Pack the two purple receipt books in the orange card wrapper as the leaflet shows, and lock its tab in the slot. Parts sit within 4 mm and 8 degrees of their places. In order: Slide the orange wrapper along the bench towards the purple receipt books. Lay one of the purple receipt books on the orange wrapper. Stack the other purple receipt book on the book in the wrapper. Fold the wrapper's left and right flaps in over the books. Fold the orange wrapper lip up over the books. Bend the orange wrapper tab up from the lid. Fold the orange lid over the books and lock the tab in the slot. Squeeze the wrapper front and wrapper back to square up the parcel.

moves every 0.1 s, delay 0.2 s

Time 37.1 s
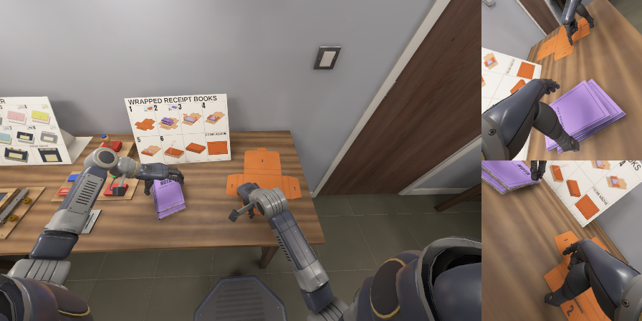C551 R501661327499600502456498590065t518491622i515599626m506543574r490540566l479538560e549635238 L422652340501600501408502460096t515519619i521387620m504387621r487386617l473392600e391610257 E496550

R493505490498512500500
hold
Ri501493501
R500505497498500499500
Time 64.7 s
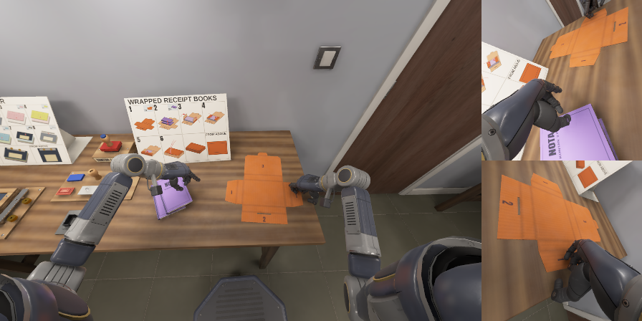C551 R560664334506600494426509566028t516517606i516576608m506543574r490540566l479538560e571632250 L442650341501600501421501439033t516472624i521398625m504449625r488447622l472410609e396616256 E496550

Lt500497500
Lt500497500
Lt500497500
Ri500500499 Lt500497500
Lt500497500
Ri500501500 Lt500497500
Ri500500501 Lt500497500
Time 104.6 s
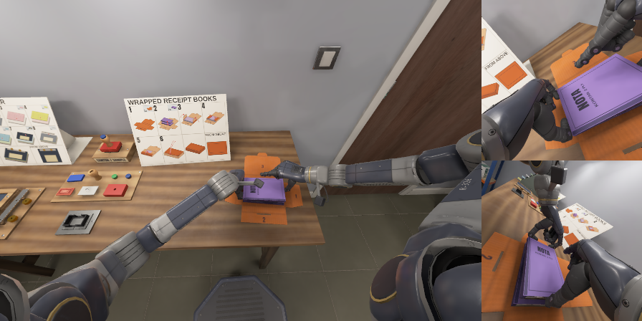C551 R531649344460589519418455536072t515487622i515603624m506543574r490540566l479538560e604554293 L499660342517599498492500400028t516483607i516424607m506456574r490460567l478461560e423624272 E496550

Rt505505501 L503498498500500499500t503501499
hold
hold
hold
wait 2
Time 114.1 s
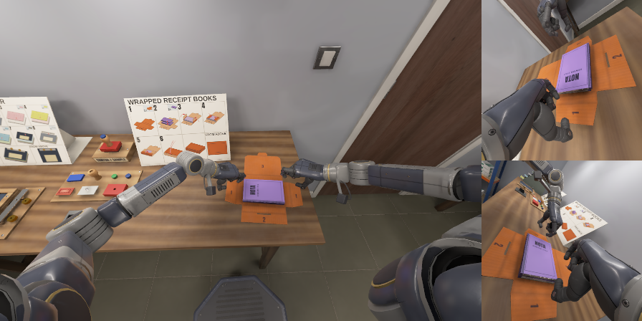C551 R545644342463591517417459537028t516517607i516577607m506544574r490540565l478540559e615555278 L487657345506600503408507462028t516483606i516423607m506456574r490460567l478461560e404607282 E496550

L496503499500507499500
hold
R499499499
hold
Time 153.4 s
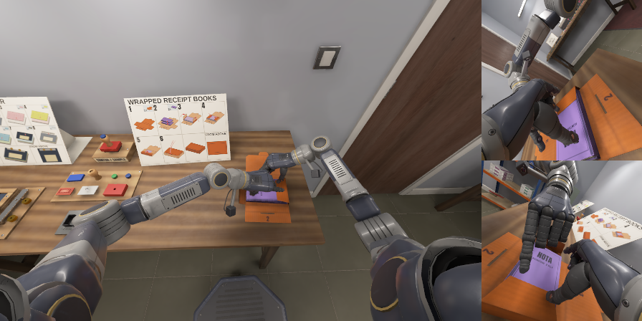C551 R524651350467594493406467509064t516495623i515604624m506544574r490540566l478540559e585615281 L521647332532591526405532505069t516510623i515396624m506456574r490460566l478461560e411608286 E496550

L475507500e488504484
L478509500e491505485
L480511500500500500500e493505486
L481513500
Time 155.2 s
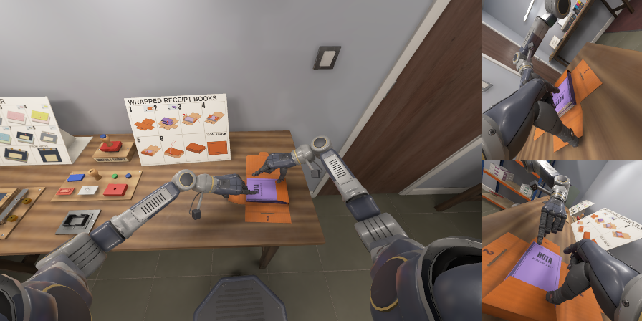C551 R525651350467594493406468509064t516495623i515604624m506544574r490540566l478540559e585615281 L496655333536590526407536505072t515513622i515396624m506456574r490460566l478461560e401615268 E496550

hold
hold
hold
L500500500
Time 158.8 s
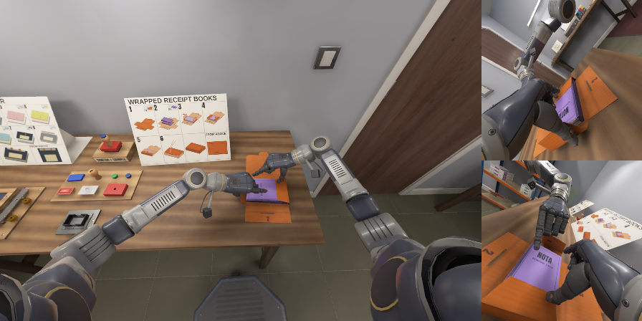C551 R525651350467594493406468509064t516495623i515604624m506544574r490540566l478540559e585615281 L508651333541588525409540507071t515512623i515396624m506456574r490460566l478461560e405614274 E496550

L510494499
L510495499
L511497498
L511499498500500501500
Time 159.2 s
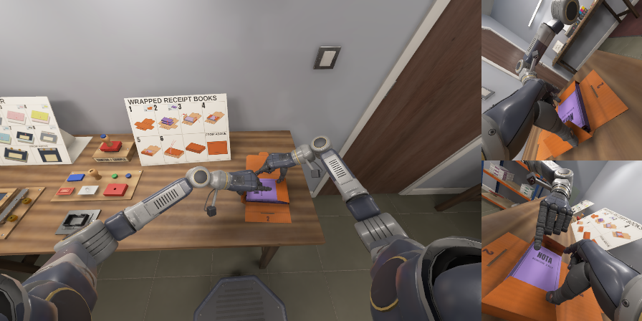C551 R525651350467594493406468509064t516495623i515604624m506544574r490540566l478540559e585615281 L511648333541588526409540507072t515513622i515396624m506456574r490460566l478461560e406613276 E496550

L511500499500500502500t501498500
L510502500500499503500
L509503500500499504500t501499500e504492513
L505503499t500501500e502493509
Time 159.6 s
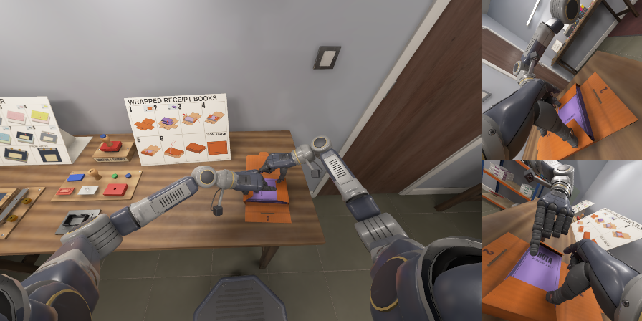C551 R525651350467594493406468509064t516495623i515604624m506544574r490540566l478540559e585615281 L516648333539588526408539507072t515514622i515396624m506456574r490460566l478461560e408612280 E496550

Lt500503499
L500500499
Lt501501499
hold
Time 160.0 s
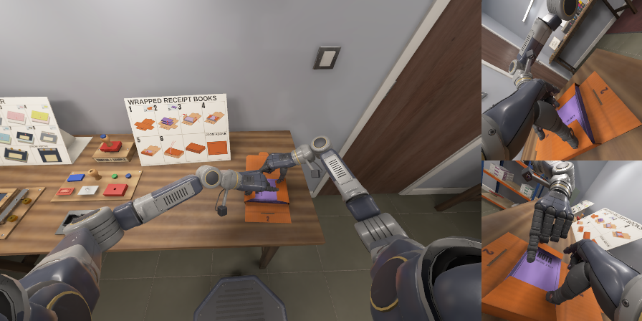C551 R525651350467594493406468509064t516495623i515604624m506544574r490540566l478540559e585615281 L517649333536590526407536506074t515516621i515396624m506456574r490460566l478461560e409609283 E496550

hold
Lt501500501
hold
hold
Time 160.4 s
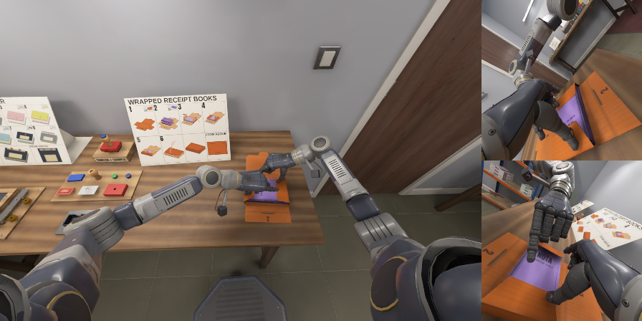C551 R525651350467594493406468509064t516495623i515604624m506544574r490540566l478540559e585615281 L517649333536590526407536506075t515517620i515396624m506456574r490460566l478461560e409610283 E496550

hold
hold
Lt501498500
hold
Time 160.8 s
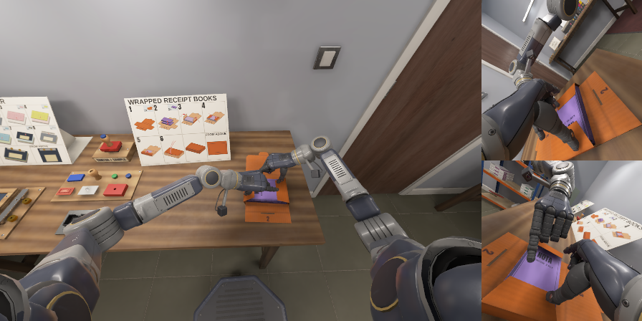C551 R525651350467594493406468509064t516495623i515604624m506544574r490540566l478540559e585615281 L517649333536590526407536506076t515518620i515396624m506456574r490460566l478461560e409610283 E496550

hold
hold
hold
hold
hold
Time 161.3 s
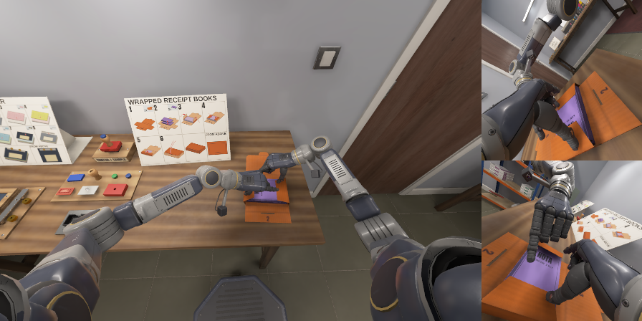C551 R525651350467594493406468509064t516495623i515604624m506544574r490540566l478540559e585615281 L517649333536590526407536506075t515517620i515396624m506456574r490460566l478461560e409610283 E496550

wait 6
Lt500499501
hold
L501500499
L503501500500499501500
L506502500500499502500
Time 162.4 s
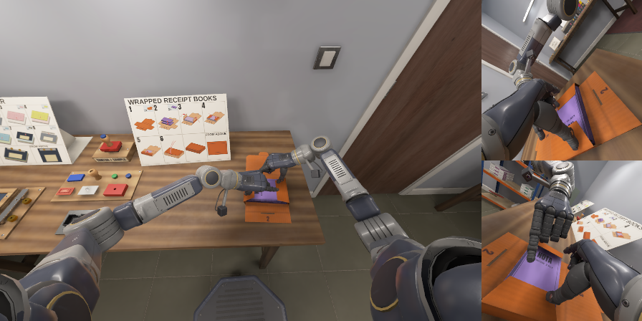C551 R525651350467594493406468509064t516495623i515604624m506544574r490540566l478540559e585615281 L517649333536590526407536506075t514517620i515396624m506456574r490460566l478461560e409610283 E496550

L507503499500499503500t501499500
R500505498499500500500 L505504500500499503500
R498507498499499495500
R496509498499498489500e502492509 L501501499
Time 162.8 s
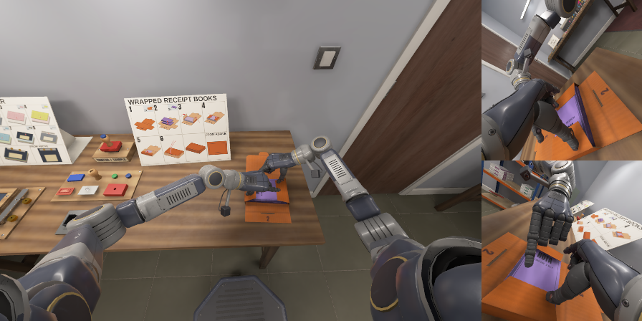C551 R525651350467594493406468509064t516495623i515604624m506544574r490540566l478540559e585615281 L519650333533591526406533505076t514517620i515396624m506456574r490460566l478461560e411608286 E496550

R495510498499498487500e502491511 L500500499500500500500
R495511498499498486500e499491512
R496512498499498486500
R497512498499498488500 L500499499
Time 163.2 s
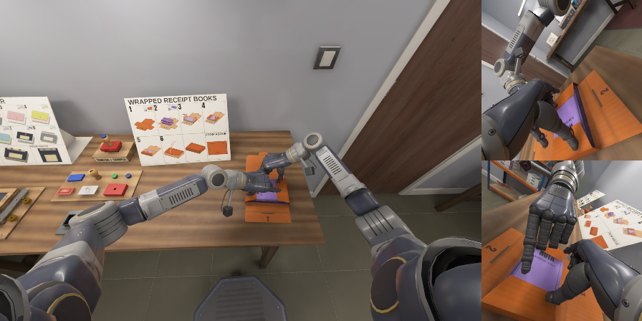C551 R524653350482598491402482507065t517494623i515604624m506544574r490540566l478540559e586611285 L520650333531591526405531504075t514517620i515396624m506456574r490460566l478461560e411608287 E496550

R499509497499499493500 L500495499
L499491499t500499502
L499493499t500497503
Rt501500500i501500500 Lt500497502
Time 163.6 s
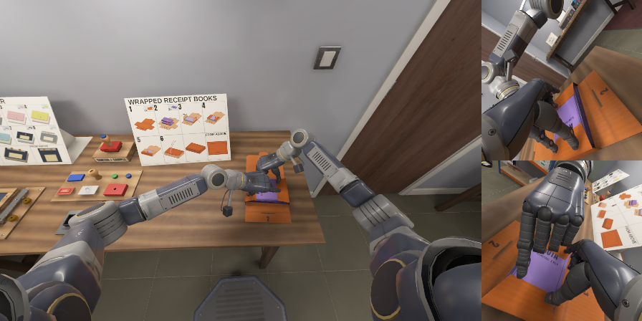C551 R522655350500600490400501504068t518492623i515605624m506544574r490540566l478540559e585608290 L520650333531591526405531504075t515516620i515396624m506456574r490460566l478461560e411607287 E496550

R501505498
hold
hold
hold
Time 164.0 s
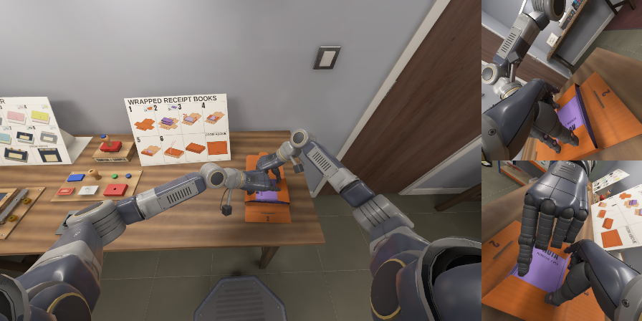C551 R522655350500600490400501505068t518492623i515605624m506544574r490540566l478540559e585608290 L519648333531591526405531504071t515512623i515396624m506456574r490460566l478461560e411607287 E496550

hold
Rt500501500 L497495496t500489502i500505501
Rt500501500i501501500 L493492493t500484501i500512501
Rt499500500 L494494492499498501500t500484498i500512501
L497498492499497501500t500488493
L499501492498495502500t500488485i500508490
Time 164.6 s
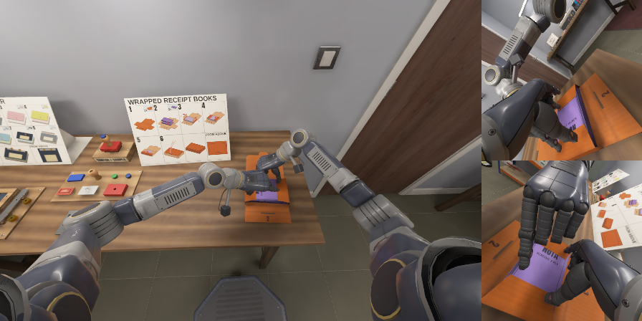C551 R522655350500600490400500505068t518492622i515606624m506544574r490540566l478540559e584608290 L518646331531591526405531504059t515504624i515402626m506456574r490460566l478461560e409607286 E496550

L500503493497493503500t500490485i500509486e499498502
L501502494496491503500t500495491i501510483
Ri501498501 L502502495496489504500i501504494
L502502494495488504500t500495498i500500503m500500499r500500499l501500498
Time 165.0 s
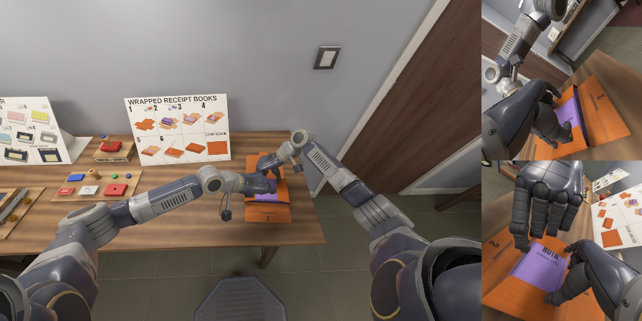C551 R522655350500599490400501505069t517491622i515607623m506544574r490540566l478540559e585608290 L517646329527593525404529496035t516487611i515417618m506456574r490460566l478461560e408606286 E496550

L501503494495487504500t500498498i500501499m500500501r499500500l501500500
Rt499501500i501497501 L501504494494486504500t500499500i500502497m499500500r500500499l500500499
L501505493494486503500t500499501i500505495m500500498r500500498l500500498
L500506493494486503500t501500500i500499499m501500500r500500501l500501500
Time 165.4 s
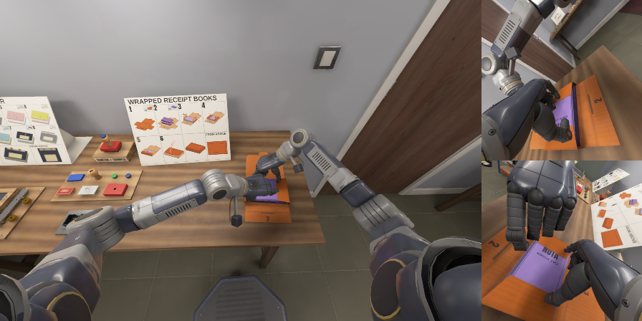C551 R522655350500599490400501505069t517491622i515607623m506544574r490540566l478540559e585608290 L517648326517596523405522478029t516482607i516420613m506456574r490460566l479461559e411610284 E496550

Rt498500500 L500507492494486503500t501497498i500500501m501500500r500500501l501500500
Ri500496501 L500507490494487502500t501495498i500502500m500500497r500499498l500499498
L500507487494488501500t500500499i500499499m499500501r500499500l500500501
Rt498501500i500496502 L500508485494488501500t500499500i500501499m499500500r500500499l501500500
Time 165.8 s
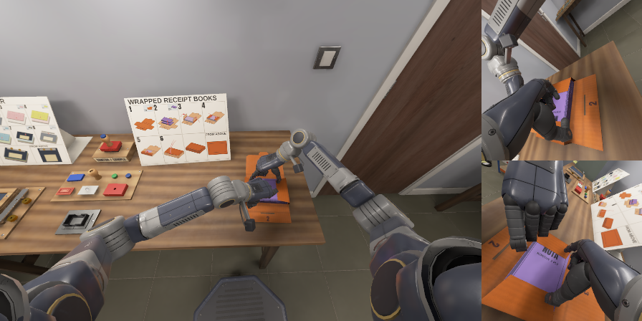C551 R522655350500599490400501505069t517491622i515607623m506544574r490540566l478540559e584608290 L517650323508598516411515456027t516482607i516423609m507456574r490460566l479461559e416617280 E496550

L500511482495489500500t500498500i500502499m500500497r500500497l500500498e507511486
Rt498501500 L500516479495490500500m500500497r500500497l501500497e506514479
Ri501495502 L500519477496490500500t500503500i500499499m500500502r500500502l500500502e506515474
L500513484498494500500i500498499m500500504r500501503l500501503e504510483
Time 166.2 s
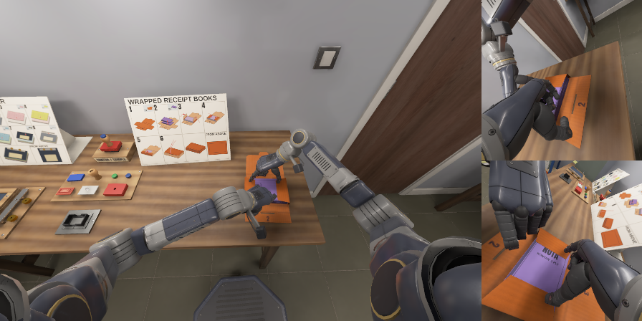C551 R522655350500599490400501505069t517491622i515607623m506544574r490540566l478540559e584608290 L517654317505599509421509440024t516480606i516424609m506456572r490460564l479461558e420622274 E496550

Rt497501500 L500504494499498500500r500500502l500500502e501503495
Lr500500501l500500501
hold
hold
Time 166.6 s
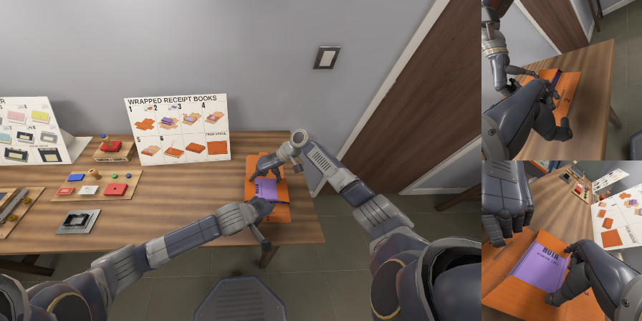C551 R522655350500599490400501505069t517491622i515606624m506544574r490540566l478540559e584608290 L516660310505600505427507432027t516482606i516424607m506456574r490460565l479461559e421626267 E496550

hold
Rt497501500
hold
hold
Rt496501500
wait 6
Rt496501500
hold
Rt495502500
hold
hold
hold
hold
L500500500
hold
hold
Rt494501500
hold
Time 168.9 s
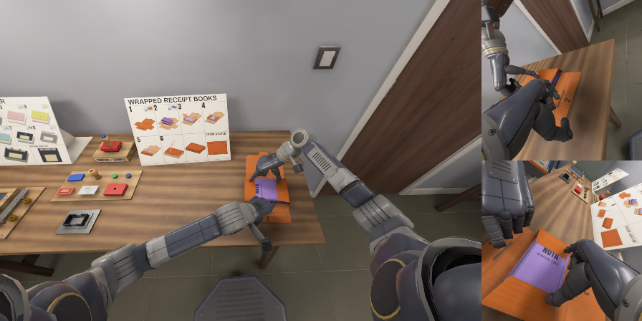C551 R522655350500599490400500505069t516491622i515605624m506544574r490540566l478540559e584608290 L516660310505600505427507432027t516482606i516424607m506456574r490460566l479461560e421626267 E496550

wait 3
Rt497501500
Rt498501500i501497501
Rt499501500
hold
Rt500501500
hold
Rt501501501
hold
Ri501499501
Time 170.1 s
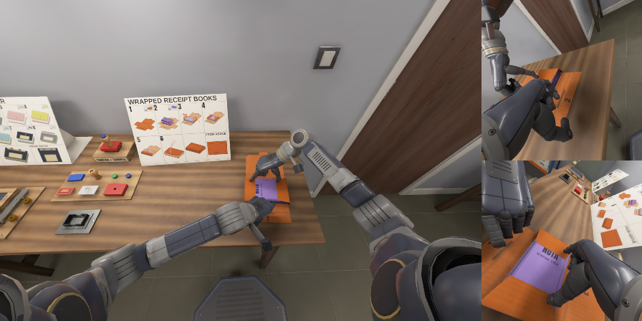C551 R522655350500600490400500505068t513491622i515604624m506544574r490540566l478540559e584608290 L516660310505600505427507432027t516482606i516424607m506456574r490460566l479461560e421626267 E496550

Rt502501500
hold
hold
Rt502500500i500498501
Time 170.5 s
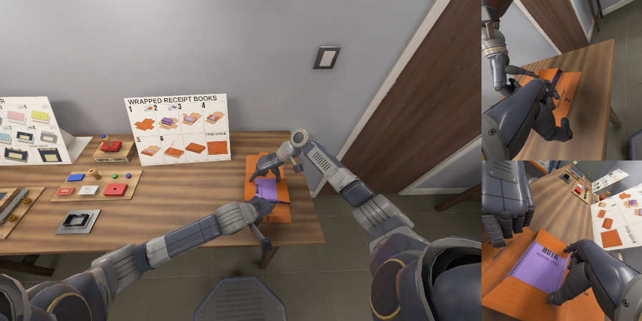C551 R522655350500600490400500505068t514491623i516606624m506544574r490540566l478540559e584608290 L517660310505600505427507432027t516482606i516424607m506456574r490460566l479461560e421626267 E496550

Rt503500500
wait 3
Rt504500501
hold
Ri500498501
hold
Rt504500500
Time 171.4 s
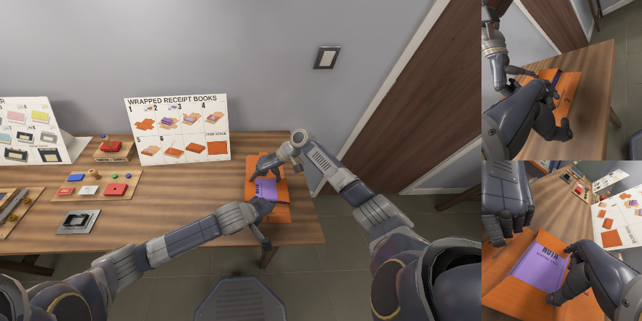C551 R522655350500600490400500504068t514491623i516605624m506544574r490540566l478540559e584608290 L517660310505600505427507432027t516482606i516424607m506456574r490460566l479461560e421626267 E496550

Rt504504501i499494502
R504504497i499493502 L500504500
R506504497 L500507500
Rt505502501i500493502 L500508500
L500509500
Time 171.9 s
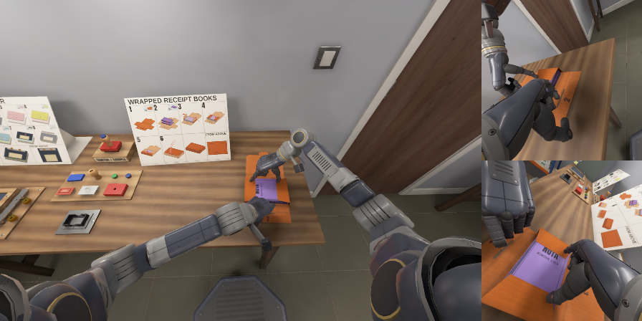C551 R523655350500600490400501504065t514494623i515603624m506544574r490540566l478540559e585608290 L517661310505600505427507432027t516482606i516424607m506456574r490460566l479461560e422626266 E496550

L500509501
L500508501
R503504497t506500500 L500505500
hold
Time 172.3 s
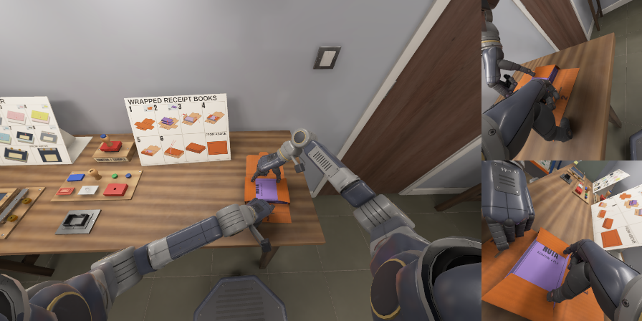C551 R523655350500600490400501504063t514495624i515602625m506544574r490540566l478540559e585608290 L517664311505600505427507432027t516482606i516424607m506456574r490460566l479461560e422627265 E496550

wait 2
Ri501497501 Lt500501500
Lt500502501
Rt502500500i501498501
Rt501500500
hold
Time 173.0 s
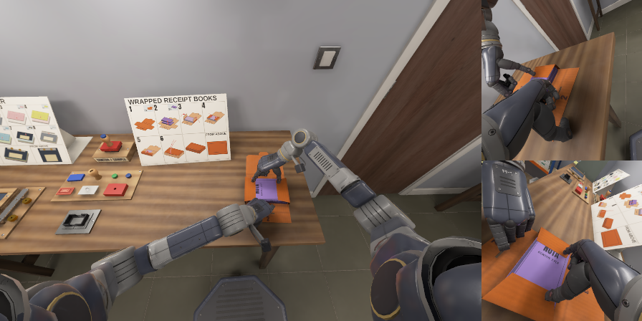C551 R524655350500600490400501504063t518495624i515601625m506544574r490540566l478540559e585608290 L517664311505600504427506432027t516482606i516424607m506456574r490460566l479461560e422627265 E496550

Rt500501500
hold
Ri501499500
Rt500501500
Rt499501500
Ri500501500
Rt499500500
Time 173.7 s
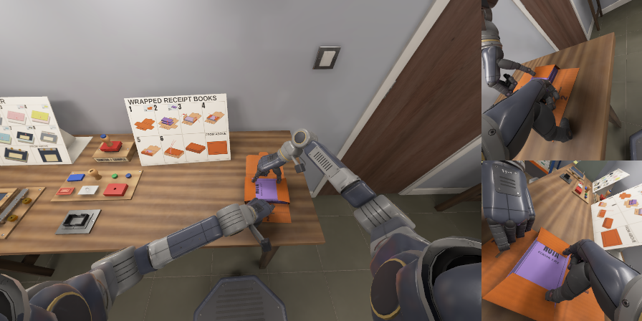C551 R524655350500600490400501505062t518495624i515599626m506544574r490540566l478540559e585608290 L517664311505600504427506432027t516483607i516424607m506456574r490460566l479461560e422627266 E496550

Ri500503499 Lt500502500
hold
hold
Ri500502499
Ri500503499
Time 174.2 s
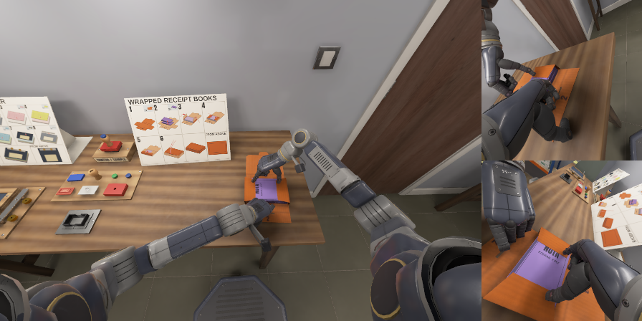C551 R524655350500599490400501505062t517495624i515600625m506544574r490540566l478540559e585608290 L517664311505600504427506432027t516483606i516424607m506456574r490460566l479461560e422627266 E496550

hold
Rt499500500i500504499
hold
R501504499i500503499
hold
L500504501
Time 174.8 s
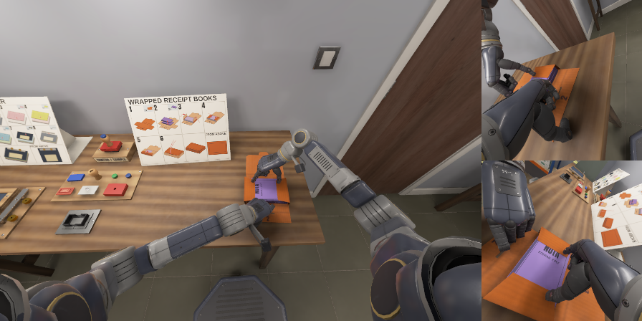C551 R524655350500599490400501505063t517495624i515603625m506544574r490540566l478540559e585608290 L517664311505600505427506432027t516483606i516424607m506456574r490460566l479461560e422627266 E496550

Rt499501500 L500504504
L500504506
Rt499501500i500499500 L500505508t500501500
Rt499500500 L499503508
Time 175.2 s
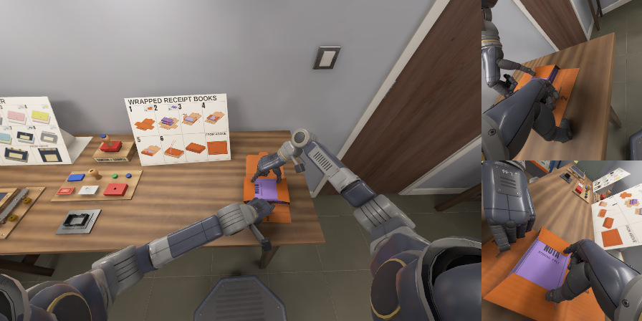C551 R524655350501599490400501505064t517495624i515604624m506544574r490540566l478540559e585608290 L517664312505600504426506433028t516484607i516424607m506456574r490460566l479461560e422627266 E496550

L499501506t499500500
L499498504
L499496503
Rt498501500 L500493503501500499500
